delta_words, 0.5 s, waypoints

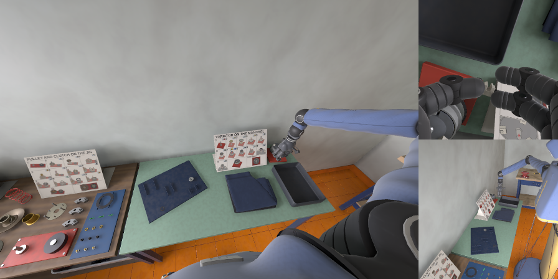R 518 806 649, -2 100 1, -94 -2 -35, 9, tips 0 -16 159, 15 17 165, -15 14 161. Base. Camera 1735, 0 69 72, 100 1 0

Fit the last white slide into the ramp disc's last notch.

R right 51 down 13 away 95 tipaway 1 cw 1 close 9t500503498i500500500m500496498 B500500500
